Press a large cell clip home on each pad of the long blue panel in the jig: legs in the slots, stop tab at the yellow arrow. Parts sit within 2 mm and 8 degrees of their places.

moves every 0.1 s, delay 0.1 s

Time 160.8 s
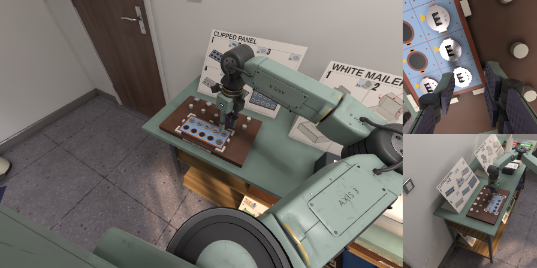C550 R525611359499600499583501555033e582562291

R524500546501536499500
R523500545501535499500e488499518
R519500537501528499500
R514502527501521499500
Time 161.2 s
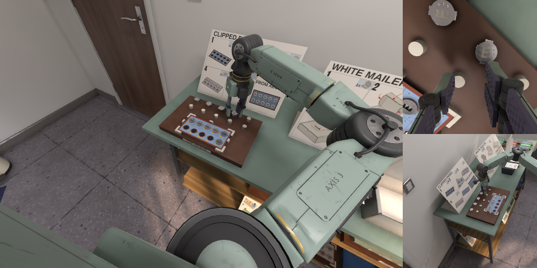C550 R534611377499600499599501510033e577561299

R507504514501511499500
R502505505
R500504500
hold
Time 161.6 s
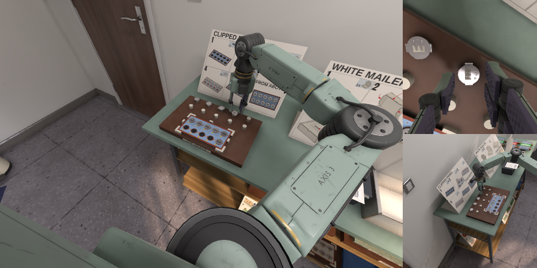C550 R536612380500600499600500500033e576561300

R500500500
hold
hold
R499505500
R499510500
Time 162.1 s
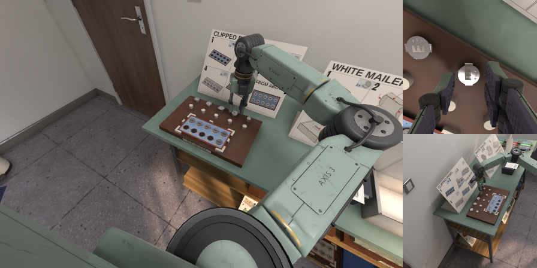C550 R536613380500600500600500500033e576562300

R499510500
R500506500
R500502500
R500501500500500500483
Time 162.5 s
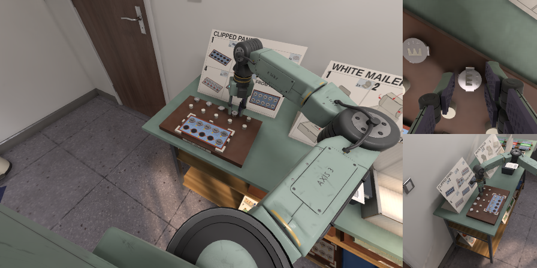C550 R535616380500600500600500500033e576563300

R500501500
hold
hold
hold
